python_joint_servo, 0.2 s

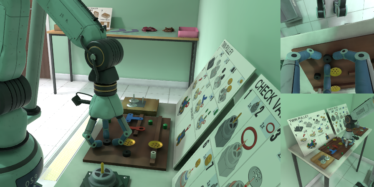R joints 10 -6 124 3 49 -68, 345 -55 10, 1 0 -100, 56 83 1, 33, tips 0 -25 132, 21 12 132, -21 12 132. Torso joints 72. Base. Camera 598 -665 397, -24 91 -34, 96 27 3
arm.servo_j([0.173, -0.100, 2.157, 0.056, 0.847, -1.182])
arm.gripper.move(0.033)
arm.move_thumb(0.000, -0.025, 0.132)
arm.move_index(0.021, 0.012, 0.132)
arm.move_middle(-0.021, 0.012, 0.132)
torso.move(0.072)
base.move(0.000, 0.000, 0.000)

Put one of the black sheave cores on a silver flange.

arm.servo_j([0.173, -0.094, 2.164, 0.057, 0.833, -1.183])
arm.gripper.move(0.031)
arm.move_thumb(0.000, -0.023, 0.133)
arm.move_index(0.020, 0.012, 0.133)
arm.move_middle(-0.020, 0.012, 0.133)
